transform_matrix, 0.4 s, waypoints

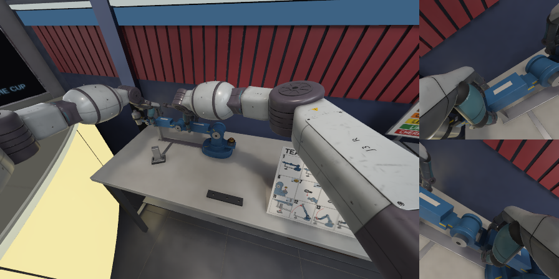R 900 155 1001, 1 2 -100, 97 -22 0, 42, tips 22 26 153, 30 89 155, 6 88 155. L 952 389 1002, 0 -2 -100, -98 21 -1, 44, tips 21 -25 153, 30 -88 155, 6 -90 155. Base. Head 3 39. Camera 185 4 1485, 78 4 -63, 5 -100 0
right matrix: 0.224 0.975 0.005 0.900 0.975 -0.224 0.018 0.155 0.018 0.001 -1.000 1.001; gripper: 0.042; thumb: 0.022 0.026 0.153; index: 0.030 0.089 0.155; middle: 0.006 0.088 0.155
left matrix: -0.215 -0.977 0.003 0.952 -0.976 0.215 -0.024 0.389 0.022 -0.008 -1.000 1.002; gripper: 0.044; thumb: 0.021 -0.025 0.153; index: 0.030 -0.088 0.155; middle: 0.006 -0.090 0.155
base: 0.000 0.000 0.000
head: 0.053 0.681

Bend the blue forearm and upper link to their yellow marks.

right matrix: 0.224 0.975 0.005 0.900 0.974 -0.224 0.018 0.156 0.018 0.001 -1.000 1.001; gripper: 0.023; thumb: 0.024 0.060 0.144; index: 0.030 0.065 0.148; middle: 0.006 0.077 0.151
left matrix: -0.206 -0.979 -0.003 0.952 -0.978 0.206 -0.024 0.389 0.024 -0.002 -1.000 1.002; gripper: 0.023; thumb: 0.024 -0.060 0.143; index: 0.029 -0.066 0.148; middle: 0.006 -0.075 0.150
